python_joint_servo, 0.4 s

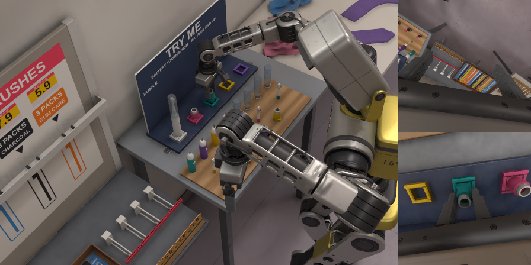R joints 80 40 -93 65 87 -78 41, 550 -296 69, 0 0 -100, 27 96 0, 27. L joints 11 138 16 100 143 -103 19, 292 341 476, 0 0 -100, 0 100 0, 110. Torso joints 425. Base. Camera 114 1000 1514, 23 -59 -77, -96 -27 -8
right.servo_j([1.404, 0.698, -1.629, 1.130, 1.526, -1.367, 0.717])
right.gripper.move(0.027)
left.servo_j([0.191, 2.406, 0.274, 1.741, 2.500, -1.804, 0.327])
left.gripper.move(0.110)
torso.move(0.425)
base.move(0.000, 0.000, 0.000)

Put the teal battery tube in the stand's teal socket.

right.servo_j([1.373, 0.686, -1.630, 1.107, 1.515, -1.339, 0.709])
right.gripper.move(0.023)
